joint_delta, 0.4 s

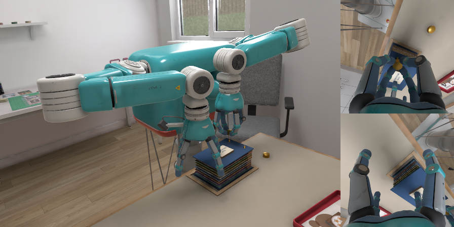R joints 76 75 -64 130 97 -88 -20, 354 -262 949, 0 1 -100, -2 100 1, 126, tips 0 -73 123, 72 0 123, 0 73 123, -72 0 123. L joints 110 11 -79 90 -76 81 169, 321 -103 970, 1 -1 -100, 35 94 0, 16, tips 0 16 121, 15 0 120, 0 -13 120, -14 0 120. Torso joints 402. Base. Camera 780 -653 1308, -76 55 -36, 61 79 -8

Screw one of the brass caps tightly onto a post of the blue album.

R501496496500496495504491t500500500i501500499m500495502r500500500 L483491481504481482501485t500495498i491500496m500508496r508500496 B500500500
